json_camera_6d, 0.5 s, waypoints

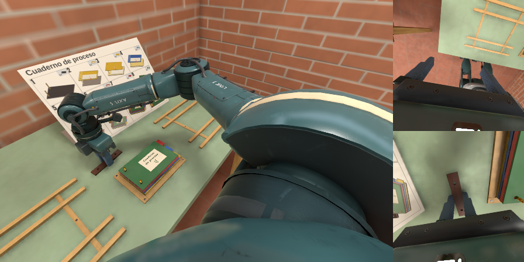R -299 97 562, 0 73 68, 87 33 -36, 21. L -390 207 -11, 0 73 68, 59 -55 59, 110. Base. Head -54 43. Camera 466, 0 -73 -68
{"right": {"position": [-0.299, 0.097, 0.562], "rotation": [0.488, -0.594, 0.639, 0.873, 0.332, -0.358], "gripper": 0.021}, "left": {"position": [-0.390, 0.207, -0.011], "rotation": [-0.805, -0.404, 0.434, 0.593, -0.549, 0.589], "gripper": 0.110}, "base": [0.000, 0.000, 0.000], "head": [-0.936, 0.750]}

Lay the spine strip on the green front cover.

{"right": {"position": [-0.297, 0.046, 0.514], "rotation": [0.470, -0.601, 0.647, 0.883, 0.319, -0.344], "gripper": 0.015}, "left": {"position": [-0.390, 0.207, -0.011], "rotation": [-0.805, -0.403, 0.435, 0.593, -0.549, 0.589], "gripper": 0.110}, "base": [0.000, 0.000, 0.000], "head": [-0.936, 0.750]}
